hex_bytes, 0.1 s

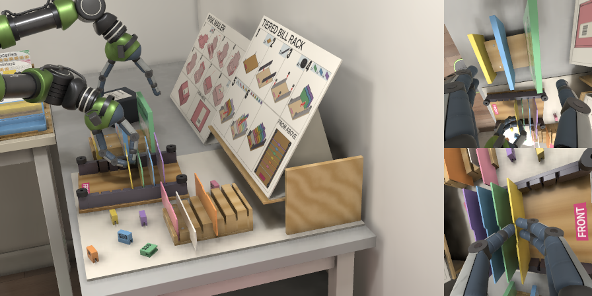R -253 610 1321, 38 88 -27, -92 36 -13, 2, tips 0 -12 146, 12 5 145, -12 9 147. L -271 526 1559, 0 100 0, 100 0 1, 126, tips 0 75 145, 12 -74 146, -12 -74 147. Base. Camera 691, -2 41 91, 100 5 0

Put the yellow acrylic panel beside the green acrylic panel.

8447BB77A800800800EFB8007ED7FD80080D7FF80080F801800800800800800800000800800800800800800800800800800800800
